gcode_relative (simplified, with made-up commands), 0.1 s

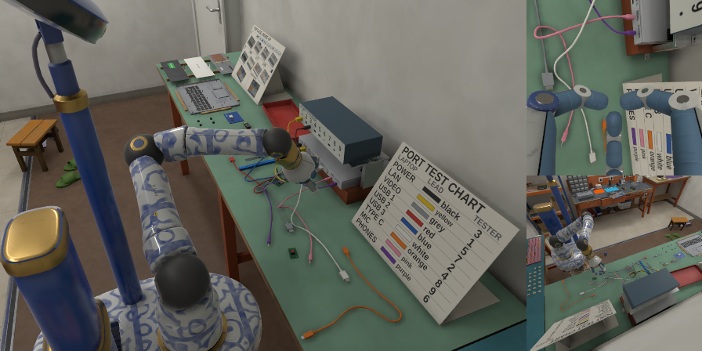R 487 283 987, 53 29 -80, 76 -57 30, 16, tips 0 -16 133, 13 8 133, -14 8 133. Base. Camera 28 -630 1722, 27 78 -57, 94 -34 -3

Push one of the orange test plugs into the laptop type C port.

G91 G1 X0.0 Y-23.6 Z-6.3 A-0.3 B0.2 C4.0 S16.1
